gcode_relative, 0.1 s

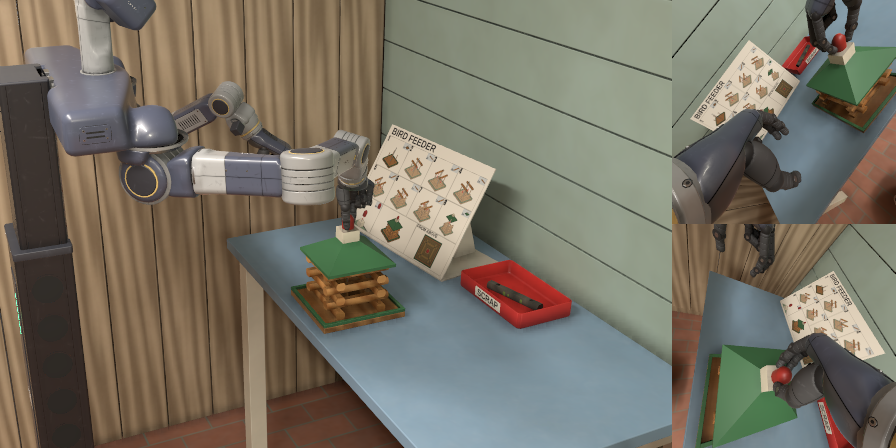R 532 -82 214, 0 0 -100, 52 85 0, 19, tips 14 30 124, 23 64 125, 5 65 125, -9 40 60, -21 39 54. L 456 163 226, 0 0 -100, -94 35 0, 60, tips 15 -9 124, 24 -84 126, 6 -85 126, -10 -40 66, -21 -39 59. Base. Camera -254 -1771 1021, 38 84 -40, 91 -41 1

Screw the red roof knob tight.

T1 G91 G1 X-0.5 Y0.4 Z0.0 A-0.1 B-0.1 C-6.7 S4.7
